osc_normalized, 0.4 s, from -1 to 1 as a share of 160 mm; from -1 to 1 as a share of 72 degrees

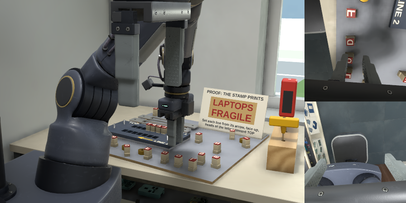R 364 -99 337, 0 0 -100, 0 -100 0, 110. L 185 429 75, 0 0 -100, 15 99 0, 27. Base. Camera 553 -505 427, -41 88 -24, 90 43 1

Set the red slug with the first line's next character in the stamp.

[0.000, 0.000, 0.000, 0.000, 0.000, 0.000, -1.00, 0.063, -0.080, -0.011, 0.000, 0.000, 0.000, 0.51, 0.000, 0.000, 0.000]
